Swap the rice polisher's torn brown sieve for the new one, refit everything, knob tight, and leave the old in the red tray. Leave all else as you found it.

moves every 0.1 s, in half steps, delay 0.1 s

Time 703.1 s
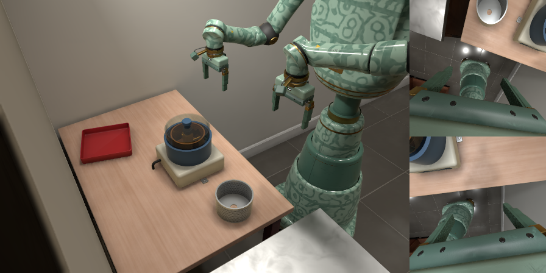C540 R501681551500600500440500580110e558647591 L558661463501600499440501580110e613588422

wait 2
R498498502502500502500
R496498501505500505500
R492498503511500510500
R488496502515498512500
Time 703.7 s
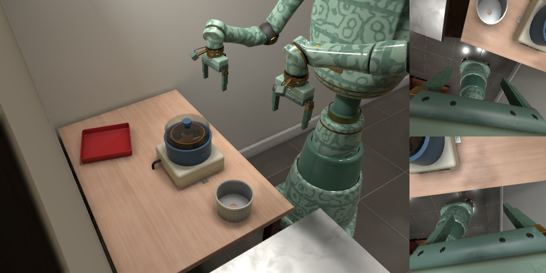C540 R500680551497600503440496580110e558647591 L558661463501600499440501580110e613588422

R483494504516498514500 L502498500
R479490503520498519500
R477486503523498525500e495500489
R473478503526498530500e496500487
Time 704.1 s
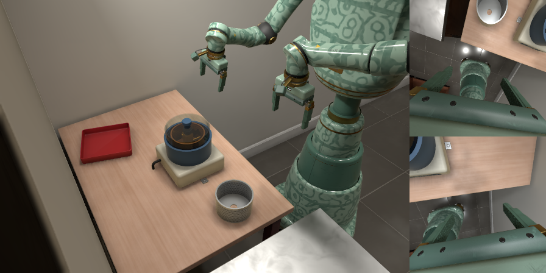C540 R497679552487598514441481578110e556646591 L558661463501600499440501580110e613587422

R470472500528496534500e494498487
R466462498529496538500e491496489
R467452494528496544500e489496489
R467440490530494548500
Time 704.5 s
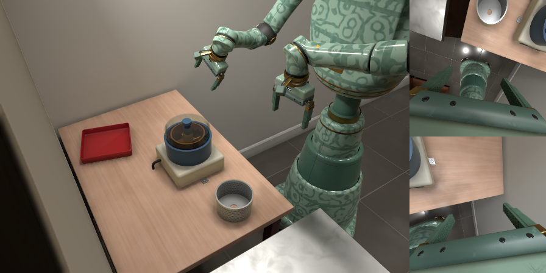C540 R489672552460585534449448569110e554645588 L558661463501600499440501580110e613587422

R467426492533492555500
R466414501538490562500
R467398520548488567500
R474382541563484571500e504496543
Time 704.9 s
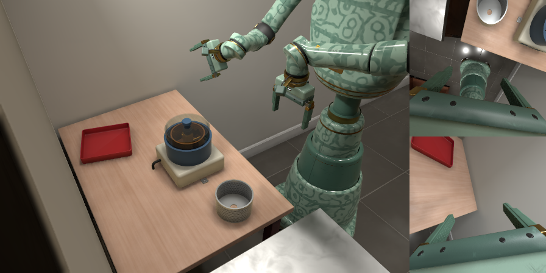C540 R482656551429550549475416548110e553645587 L558661463501600499440501580110e613587422

R485360551583482574500e514494564
R505344541603482574500e520490577
R531332510623484575500e521482584
R559342463639492575500e516476581
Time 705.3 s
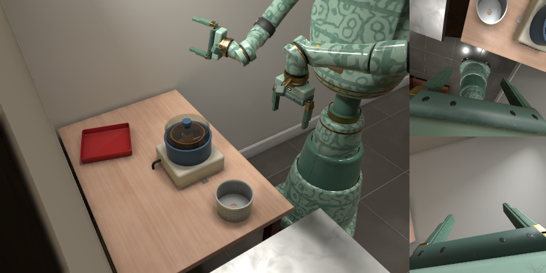C540 R481625559415473545523404485110e555643599 L558661463501600499440501580110e613587422

R584376416647502576500e509472570
R605426379653512581500e504468565
R617488360654520589500e498464560
R622552359648524598500e493460554
